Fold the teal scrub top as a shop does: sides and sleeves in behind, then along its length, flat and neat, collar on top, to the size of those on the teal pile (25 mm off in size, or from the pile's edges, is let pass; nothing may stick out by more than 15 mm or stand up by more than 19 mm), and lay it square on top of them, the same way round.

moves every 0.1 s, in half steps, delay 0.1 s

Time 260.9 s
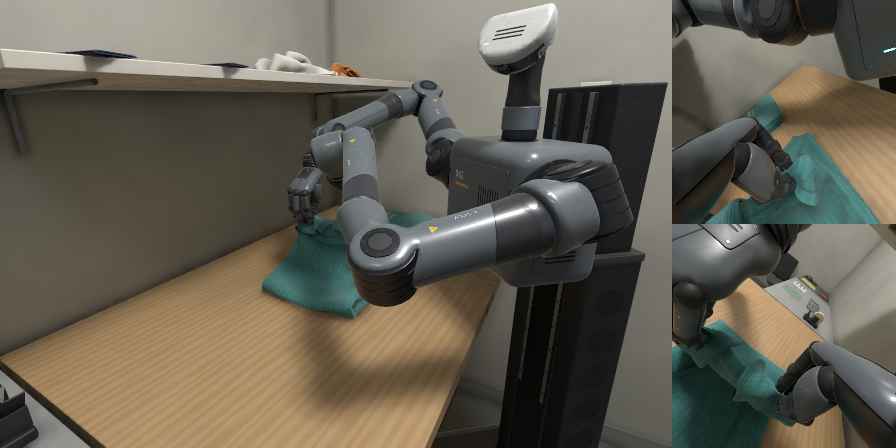C518 R477574487500600500447500415002t516534624i524551625m506553625r487548622e564500544 L512574467500600500447500415003t515469623i524450625m506450625r487451621e513556365

R503502505
hold
hold
hold
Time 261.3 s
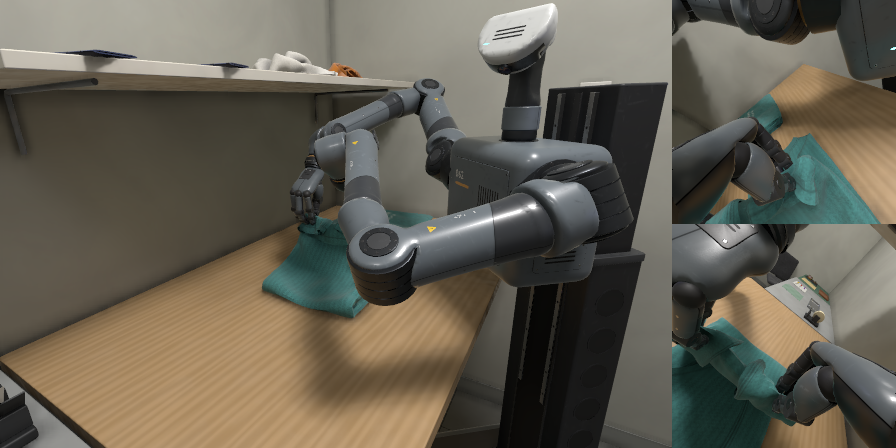C518 R478574489500600500447500415002t516534624i524551625m506553625r487548622e566499543 L513574468500600500447500415003t515469623i524450625m506450625r487451621e513556367

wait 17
R499500498 L499498498 B500500499
B500500497
R499500496500498500500 L499500498 B500500495
R499498496 L499500496500498500500 B500500494
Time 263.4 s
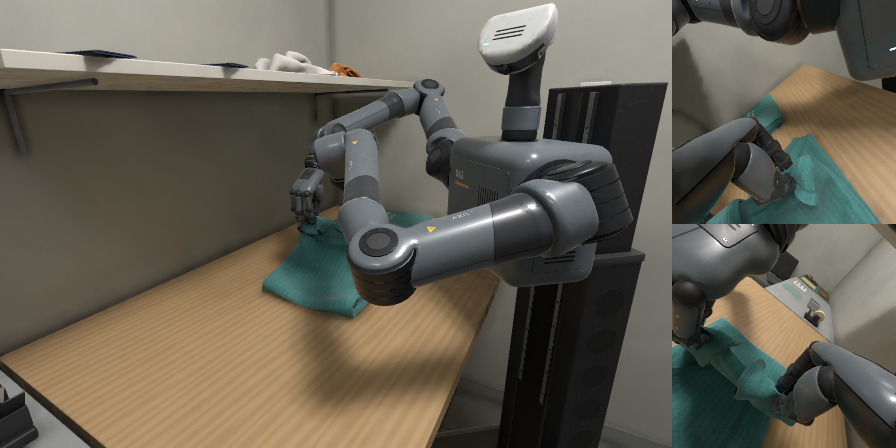C518 R478574489500600500447500415002t516534624i524551625m506553625r487548622e566500543 L513574468500600500447500415003t515469623i524450625m506450625r487451621e513556367

R498500494 L499500496 B500500492
R497500490500498500500 L497500495498498501500 B500500491
R495500489500496500500 L496500493498498501500 B500500489
R493500487500496500500 L495500489500496500500 B500500488
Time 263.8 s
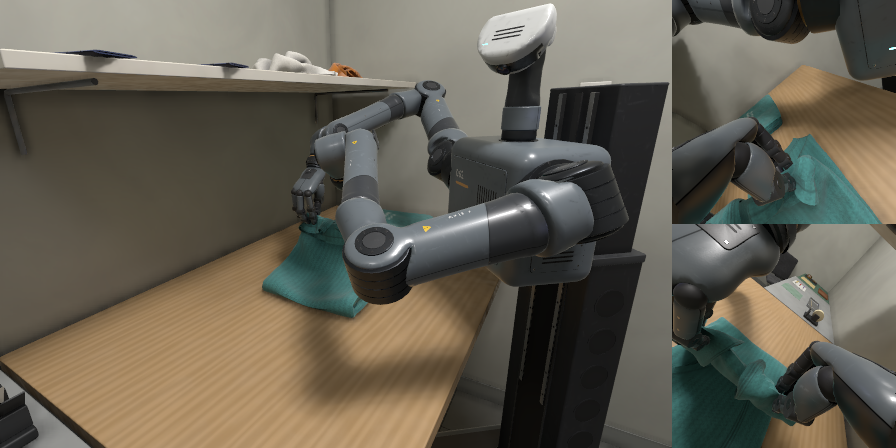C518 R479574490500600500446500416002t516534624i524551625m506553625r487548622e567501545 L513574469499600500446499416003t515469624i524450625m506450625r487451621e511556368

R492500484500496500500 L497500488 B500500487
R491498480501496502500 L495500487500496500500 B500500486
R490498478501496502500 L494500483500494500500 B500500485
R490500476500494500500 L494498483500494500500 B500500483
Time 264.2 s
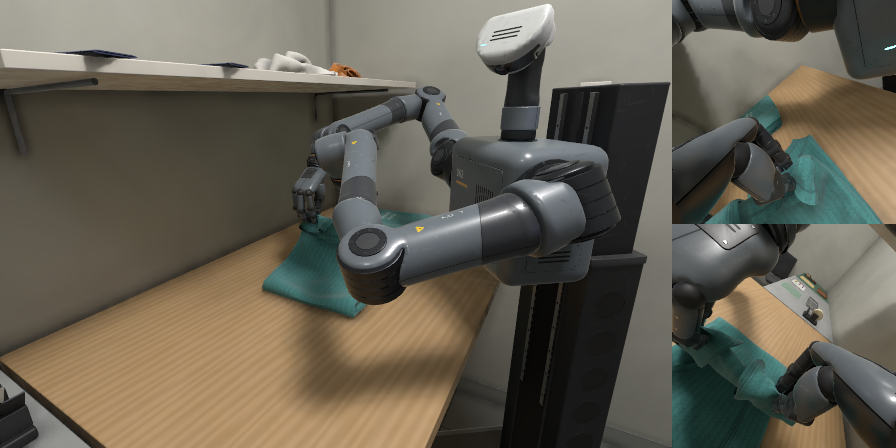C518 R479574491500600500445500416002t516534624i524551625m506553625r487548622e568504548 L514574470500600500445500416003t515469624i524450625m506450625r487451621e509556368

R489500474498494501500 L494498483500494500500 B500500482
R487500474498494501500 L491500482499494498500 B500500481
R485500473500492500500 L491500480499494498500 B500500481
R484498469500492500500 L490500478498492501500 B500500480
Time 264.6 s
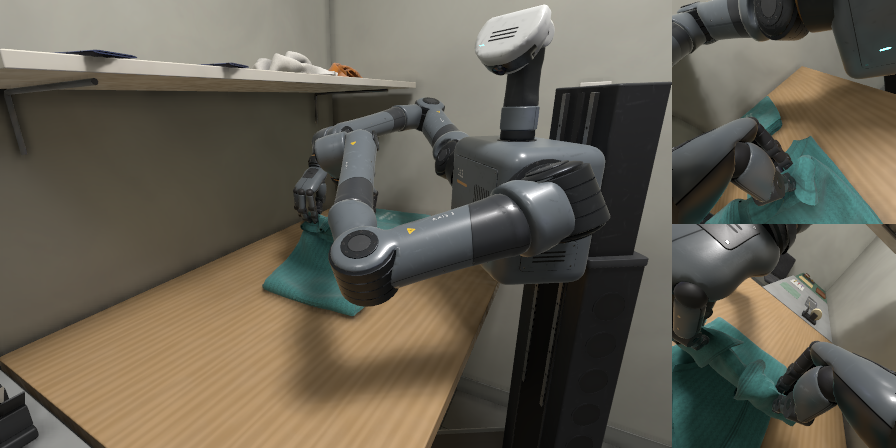C518 R480574492500600500445500417002t516534624i524551625m506553625r487548622e569512553 L514574471500600500444500417003t515469624i524450625m506450625r487451621e507557369

R483498467501492502500 L490500476498492501500 B500500479
R483498467501492502500 L490500476500492500500 B500500477
R485500465500492500500 L490500476500492500500 B500500477
R484500463500492500500 L490500476500492500500 B500500477
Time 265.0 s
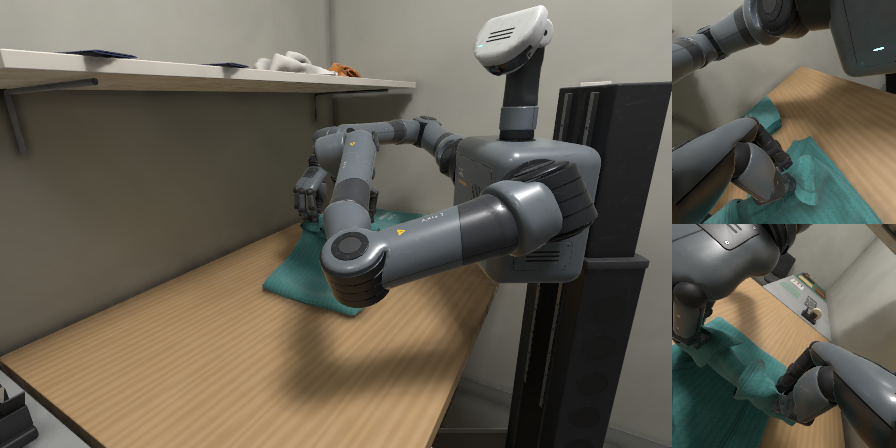C518 R480574493500600500444500417002t516534624i524551625m506553625r487548622e569526558 L514574471500600500444500417003t515469624i524450625m506450625r487451621e503558370

R480500462500492500500 L489500474500492500500 B500500476
R480498462500490500500 L487500472500490500500 B500500475
R481498459501490502500 L489500472498490501500 B500500475
R481500459501490502500 L489498472498490501500 B500500476
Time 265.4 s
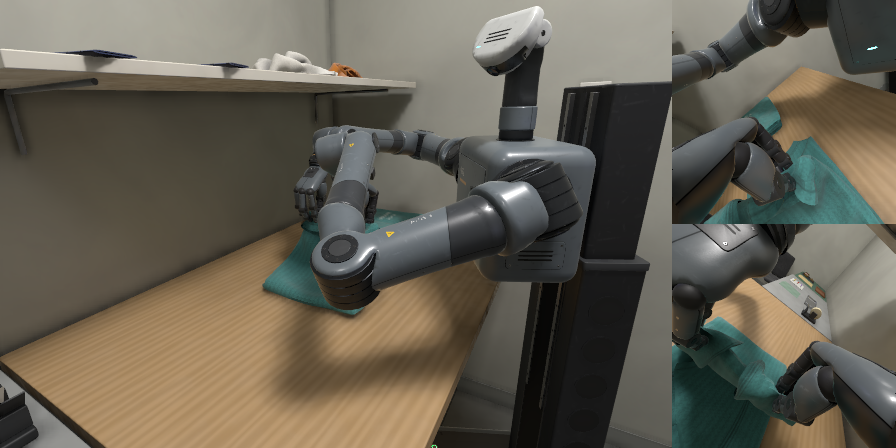C518 R480574493500600500444500417002t516534624i524551625m506553625r487548622e568536560 L514574472500600500444500417003t515469624i524450625m506450625r487451621e500559370

R481500459500490500500 L488498470500490500500 B500500476
R479500460500490500500 L486500471500490500500 B500500475
R479498458500490500500 L486500471500492500500 B500500475
R479498460498490501500 L487500472500492500500 B500500475
